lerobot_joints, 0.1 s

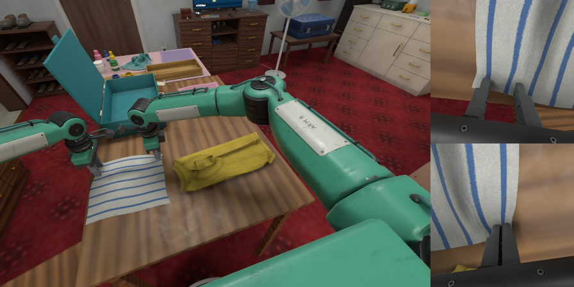R joints 88 5 -105 68 93 -75 -25, 654 49 13, 1 0 -100, 100 -2 1, 2. L joints 90 41 -107 86 90 -74 -46, 652 264 13, 0 2 -100, -100 3 0, 32. Torso joints 557. Base. Head -18 46. Camera 131 -23 570, 66 -21 -72, -31 -95 0
{"right_j1.pos": 87.6, "right_j2.pos": 4.8, "right_j3.pos": -104.6, "right_j4.pos": 68.1, "right_j5.pos": 93.0, "right_j6.pos": -74.9, "right_j7.pos": -25.4, "right_grip.pos": 2, "left_j1.pos": 89.8, "left_j2.pos": 40.7, "left_j3.pos": -106.7, "left_j4.pos": 86.1, "left_j5.pos": 89.9, "left_j6.pos": -74.1, "left_j7.pos": -46.1, "left_grip.pos": 29, "t1.pos": 557.2, "forward.pos": 0.0, "left.pos": 0.0, "turn_left.pos": 0.0, "pan.pos": -17.8, "tilt.pos": 45.7}

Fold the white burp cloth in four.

{"right_j1.pos": 87.5, "right_j2.pos": 4.7, "right_j3.pos": -104.7, "right_j4.pos": 67.9, "right_j5.pos": 93.0, "right_j6.pos": -74.9, "right_j7.pos": -25.5, "right_grip.pos": 2, "left_j1.pos": 89.5, "left_j2.pos": 40.4, "left_j3.pos": -106.8, "left_j4.pos": 85.6, "left_j5.pos": 90.2, "left_j6.pos": -74.3, "left_j7.pos": -46.4, "left_grip.pos": 29, "t1.pos": 556.8, "forward.pos": 0.0, "left.pos": 0.0, "turn_left.pos": 0.0, "pan.pos": -17.8, "tilt.pos": 45.7}
